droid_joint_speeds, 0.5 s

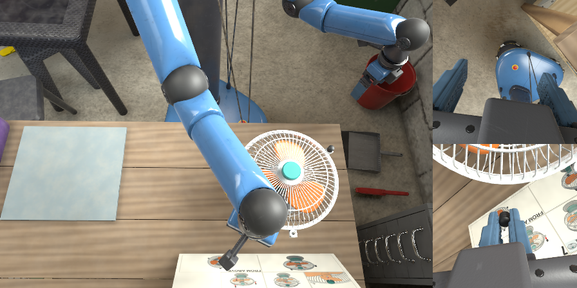R joints -5 40 69 0 -109 -127, 651 -163 184, 0 0 -100, 75 67 0, 14. L joints 25 0 115 0 -114 -12, 388 360 102, 0 0 -100, 23 -97 0, 94. Torso joints 778. Base. Camera 709 -275 918, -35 15 -92, 37 93 2

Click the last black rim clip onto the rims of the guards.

[-0.27, 0.43, -0.78, 0.00, 0.34, -0.61, 1.00, 0.00, 0.00, 0.00, 0.00, 0.00, 0.00, 0.00, 0.000, 0.000, 0.000, 0.000]
